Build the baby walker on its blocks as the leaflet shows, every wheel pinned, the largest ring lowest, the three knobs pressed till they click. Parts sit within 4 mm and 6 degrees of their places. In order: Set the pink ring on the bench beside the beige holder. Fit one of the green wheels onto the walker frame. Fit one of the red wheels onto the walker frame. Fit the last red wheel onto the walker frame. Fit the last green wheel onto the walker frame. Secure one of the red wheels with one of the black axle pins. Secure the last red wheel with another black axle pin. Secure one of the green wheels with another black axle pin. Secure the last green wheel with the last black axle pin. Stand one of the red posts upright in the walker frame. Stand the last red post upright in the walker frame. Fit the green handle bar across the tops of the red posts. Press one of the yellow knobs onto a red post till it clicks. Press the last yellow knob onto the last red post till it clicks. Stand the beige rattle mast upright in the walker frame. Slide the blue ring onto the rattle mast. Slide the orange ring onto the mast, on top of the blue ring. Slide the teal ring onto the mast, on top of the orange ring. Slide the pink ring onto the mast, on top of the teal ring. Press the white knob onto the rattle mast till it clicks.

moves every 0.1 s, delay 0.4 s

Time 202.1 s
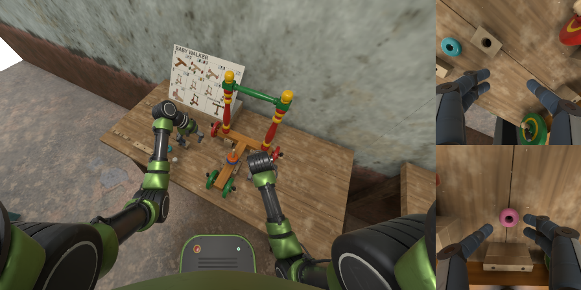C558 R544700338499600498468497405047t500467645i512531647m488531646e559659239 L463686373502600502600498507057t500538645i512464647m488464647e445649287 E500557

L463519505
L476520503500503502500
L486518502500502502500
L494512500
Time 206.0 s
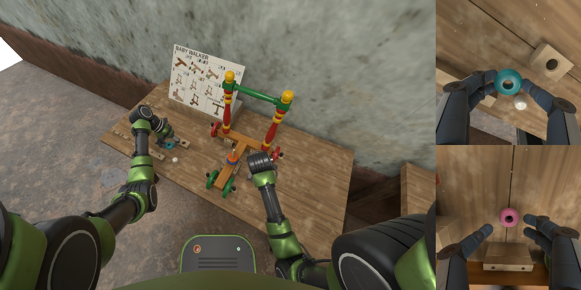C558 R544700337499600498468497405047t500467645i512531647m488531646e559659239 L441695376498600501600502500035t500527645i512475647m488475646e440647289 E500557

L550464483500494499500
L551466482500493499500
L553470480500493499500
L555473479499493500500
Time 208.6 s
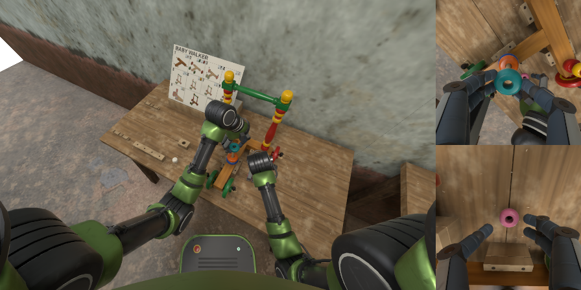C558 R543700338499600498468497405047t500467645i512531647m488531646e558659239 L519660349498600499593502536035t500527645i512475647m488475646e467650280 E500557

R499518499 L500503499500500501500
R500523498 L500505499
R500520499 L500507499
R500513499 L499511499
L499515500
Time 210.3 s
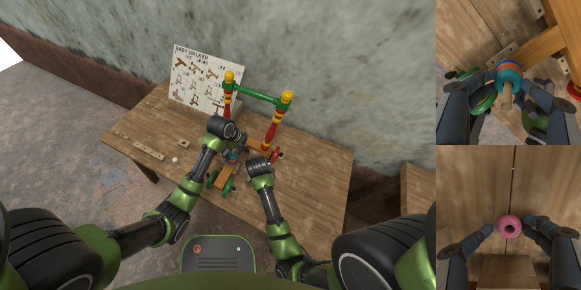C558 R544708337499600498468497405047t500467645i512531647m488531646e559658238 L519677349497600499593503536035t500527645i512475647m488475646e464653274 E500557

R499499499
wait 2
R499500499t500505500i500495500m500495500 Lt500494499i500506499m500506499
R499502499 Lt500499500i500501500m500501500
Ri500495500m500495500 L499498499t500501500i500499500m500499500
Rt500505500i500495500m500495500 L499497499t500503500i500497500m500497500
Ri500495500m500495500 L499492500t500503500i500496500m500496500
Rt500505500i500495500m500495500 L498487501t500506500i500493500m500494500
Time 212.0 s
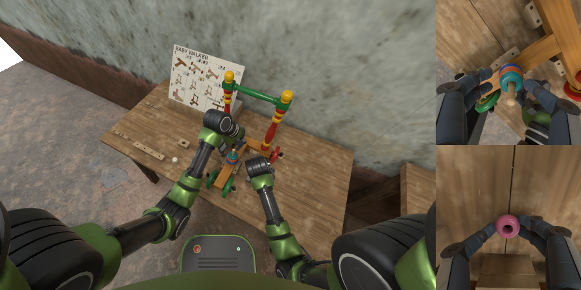C558 R543707338499600498468498405032t500474645i512523647m488522646e558658239 L513671354496600500594503535050t500534645i512467647m488467647e463651279 E500557

R484435504501495501500 L438520501501501501500
R482437505500495500500 L436522497500502501500
R479445507499495500500 L436522495
R476454509499496500500 L436522495
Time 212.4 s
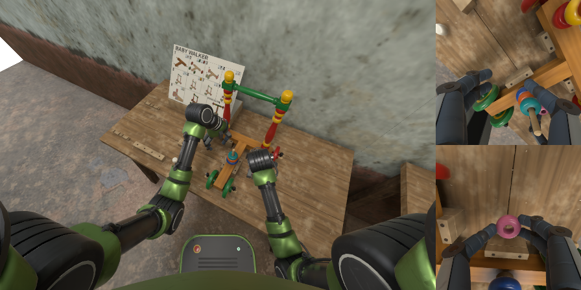C558 R541688338499600499473499404031t500475645i512523646m488522646e557659243 L495673361496600500594503534050t500534645i512467647m488467647e456652279 E500557

R471464513499496500500 L438523495499501501500
R467472517499497499500 L440524496
R467482518499497499500 L449525497499501501500
R471491516499498500500 L459526497
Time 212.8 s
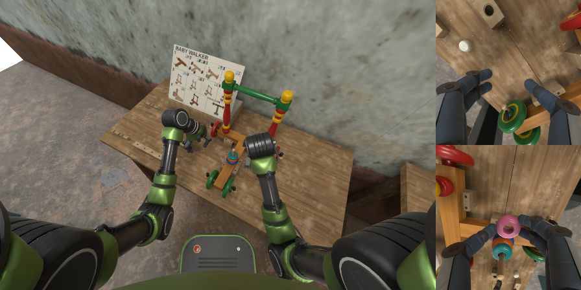C558 R534667341499600500479499402031t500475645i512523646m488522646e553658257 L473681361496600500594504533050t500534645i512467647m488467647e449654274 E500557

R480500511499498500500 L473525498
R488506506 L485521498499500501500
R495506502 L494513499
L498506499500500501500
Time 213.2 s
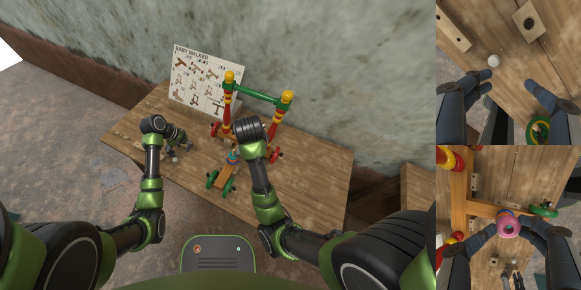C558 R523658347500600498483498401031t500475645i512523646m488522646e547655269 L452690360496600499595505532050t500534645i512467647m488467647e444655271 E500557

R500501500
hold
hold
hold
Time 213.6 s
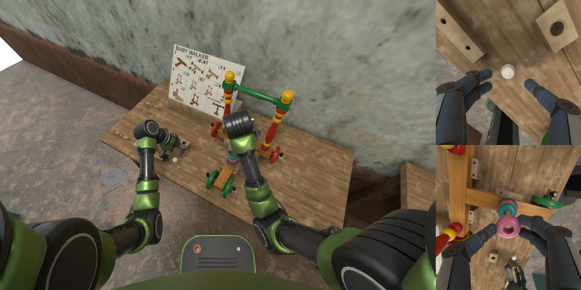C558 R519659349500600497484497401031t500475645i512523646m488522646e545655270 L447697359495600498595505531050t500534645i512467647m488467647e444655270 E500557

hold
R501499499 L501499499
R502499499 L502499499
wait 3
R500501498 L500509499t500496500i500505500m500504500
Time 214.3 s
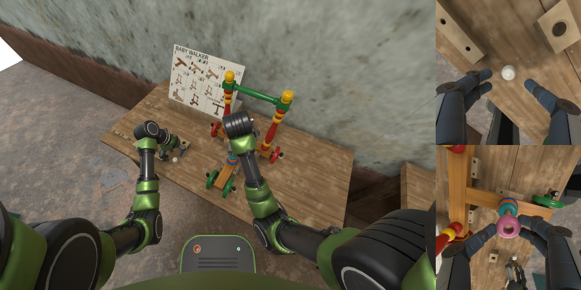C558 R519660349500600498484498401031t500475645i512523646m488522646e546655270 L447697359495600498595506531050t500534645i512467647m488467647e444655270 E500557

R500503498 L500518499t500495500m500505500
R500506498499500500500 L500523499t500495500i500506500m500505500
R501508498 L500520499t500498500i500502500m500501500
R501511498 L500513499t500494499i500505499m500505499
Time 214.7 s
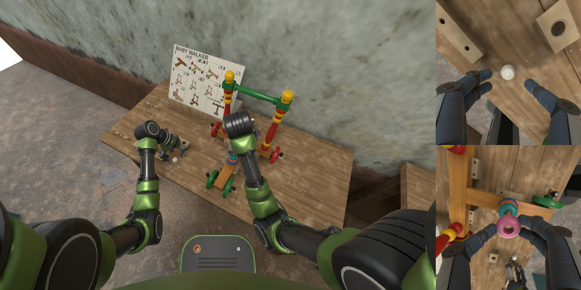C558 R519660349500600498484498401031t500475645i512523646m488522646e546655270 L447698359495600498595506531049t500533645i512468647m488468647e444655270 E500557

R501515499 L500506499t500498500i500503500m500502500
R500519499 Lt500494499i500506499m500505499
R500522499 Lt500501500i500499500m500500501
R500520499 Lm500499500
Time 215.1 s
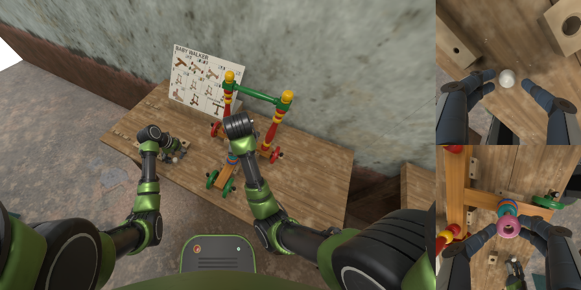C558 R519663349500600496484497401031t500475645i512523646m488522646e546655269 L447706359495600498595506531039t500528645i512473647m488472646e444656269 E500557

R501515499
R501509499
R501505499
hold
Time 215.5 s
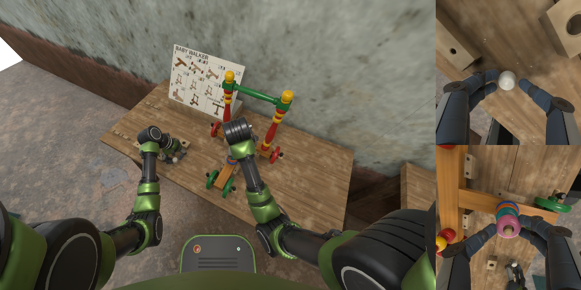C558 R519670349500600496484496401031t500475645i512523646m488522646e548656265 L447706359495600498595506531035t500526645i512475646m488474647e444656269 E500557

R500500499
hold
hold
R500499499t500506499i500495499m500495499 L500501499t500496500i500505500m500504500
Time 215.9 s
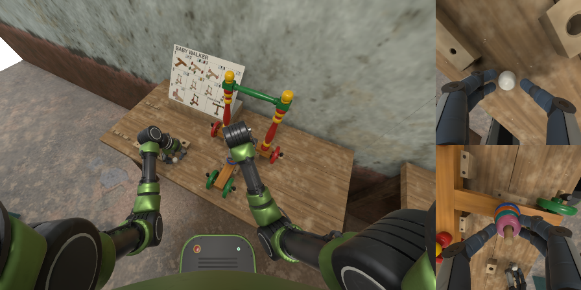C558 R519673349500600497484497401031t500475645i512523646m488522646e549656264 L447706359495600498595506531037t500527645i512474646m488473646e444656269 E500557

R500498499t500501500i500499500m500499500 L500502500
Rt500499500i500502500m500502500 L500502500500500501500i500505500m500504500
R501497499t500498500i500503500m500503500 Lt500496500i500505500m500504500
R501492500501500501500t500497500i500504500m500504500 L500499499i500505500m500504500
R502486499501501502500t500496500i500504500m500504500 Lt500496500i500505500m500504500
R506483499502502503500t500498500i500504500m500504500 Lt500501500i500505500m500504500
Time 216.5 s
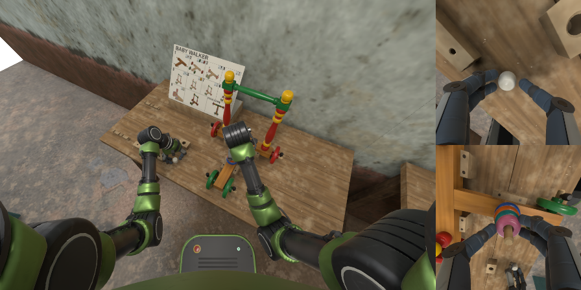C558 R519672349500600497484497401033t500473645i512523647m488523647e548656264 L447707359495600498595506531030t500524645i512478646m488476646e444656269 E500557

R512484497502503503500t500499500m500503500 Lt500499500i500501500m500501500
R521488495503505505500 Lt500488496i500509497m500508498
R530491493503507506500t500499500 Lt500476490i500516493m500516494
R542493492503509507500 Lt500470484i500523489m500523490
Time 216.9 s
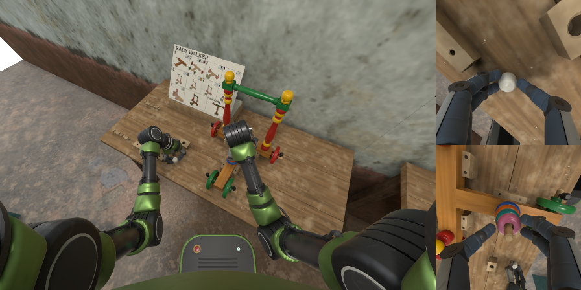C558 R519669349498600497484497401041t500470645i512528647m488527647e548656265 L447707359494600498595507531024t500521645i512482647m488480646e444656269 E500557

R550493490503511508500 L501498499t500473486i500523489
R556493490502513508500 L501490499t500473486i500525488m500525489
R557493490500514508500 L503480499t500474487i500525489
R554493492499514507500 L508470498
